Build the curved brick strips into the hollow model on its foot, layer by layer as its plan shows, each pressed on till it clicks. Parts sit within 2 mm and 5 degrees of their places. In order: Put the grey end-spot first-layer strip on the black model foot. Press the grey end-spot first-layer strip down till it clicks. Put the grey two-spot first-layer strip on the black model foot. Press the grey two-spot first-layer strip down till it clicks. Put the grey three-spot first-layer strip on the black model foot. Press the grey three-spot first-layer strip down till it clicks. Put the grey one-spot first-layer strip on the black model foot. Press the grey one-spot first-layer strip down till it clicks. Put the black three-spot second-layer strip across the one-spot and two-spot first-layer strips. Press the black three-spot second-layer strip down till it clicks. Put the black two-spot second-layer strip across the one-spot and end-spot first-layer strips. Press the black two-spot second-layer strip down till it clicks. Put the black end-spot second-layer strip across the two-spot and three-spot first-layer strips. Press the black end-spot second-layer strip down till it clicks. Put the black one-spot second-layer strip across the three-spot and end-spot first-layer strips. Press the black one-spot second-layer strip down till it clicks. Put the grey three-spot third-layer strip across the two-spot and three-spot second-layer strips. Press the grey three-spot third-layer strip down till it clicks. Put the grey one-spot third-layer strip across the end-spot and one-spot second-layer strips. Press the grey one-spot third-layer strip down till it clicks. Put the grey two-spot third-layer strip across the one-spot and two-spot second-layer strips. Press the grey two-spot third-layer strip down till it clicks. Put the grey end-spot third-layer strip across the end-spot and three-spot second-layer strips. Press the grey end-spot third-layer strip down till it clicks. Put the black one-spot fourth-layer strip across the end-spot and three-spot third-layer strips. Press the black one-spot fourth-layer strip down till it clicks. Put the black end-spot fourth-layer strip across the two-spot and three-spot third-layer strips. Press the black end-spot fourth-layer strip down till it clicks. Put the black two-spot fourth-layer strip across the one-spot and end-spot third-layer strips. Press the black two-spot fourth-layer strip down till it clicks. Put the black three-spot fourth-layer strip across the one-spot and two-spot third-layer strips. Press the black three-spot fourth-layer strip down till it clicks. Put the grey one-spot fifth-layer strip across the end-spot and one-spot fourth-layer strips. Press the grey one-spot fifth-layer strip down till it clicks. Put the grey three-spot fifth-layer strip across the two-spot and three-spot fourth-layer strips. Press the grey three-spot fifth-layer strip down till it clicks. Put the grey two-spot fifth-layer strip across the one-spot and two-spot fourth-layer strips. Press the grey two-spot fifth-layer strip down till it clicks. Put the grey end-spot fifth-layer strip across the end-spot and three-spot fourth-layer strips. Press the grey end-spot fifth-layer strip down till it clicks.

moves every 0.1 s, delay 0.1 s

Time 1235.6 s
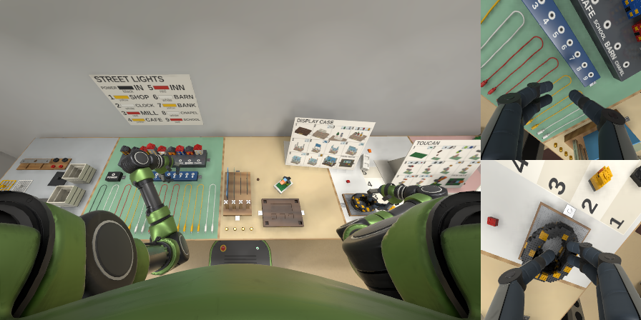C559 R665702307502600496554496416018t500482645i512517647m488517647e594645261 L412685337500600500567500574024t500521646i512480647m488480647e438657251 E500559

R499511499i500499500
R499514499
R499516500
hold
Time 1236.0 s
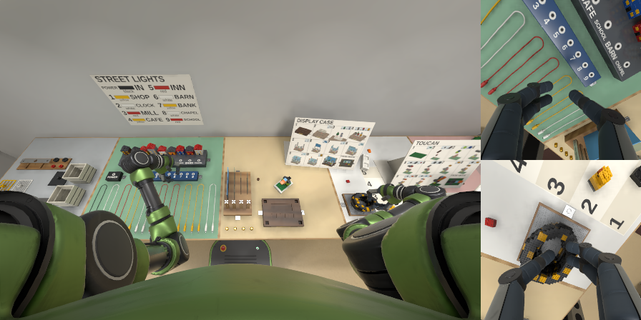C559 R666703307503600496554495416016t500482645i512516646m488516645e595645262 L413686338500600500567500574024t500521646i512480647m488480647e439657252 E500559

R498514500m500502502
R498508500i500501502
R498502500m500502503
R498498500i500502502m500503503
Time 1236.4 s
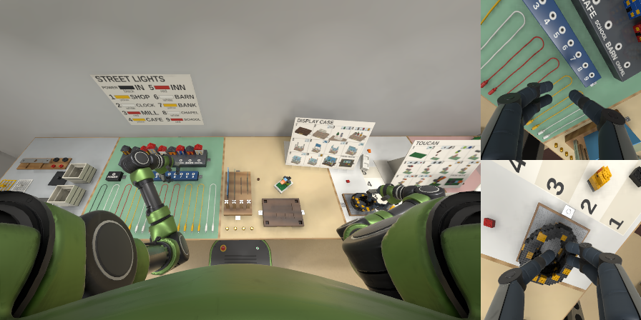C559 R666703307503600496554495416016t500482645i512516645m488516645e595645262 L413686338501600500567500574024t500521646i512480647m488480647e439657252 E500559

R499495498i500501502
R503494493m500502502
R506494488
R506495488i500499499m500499499
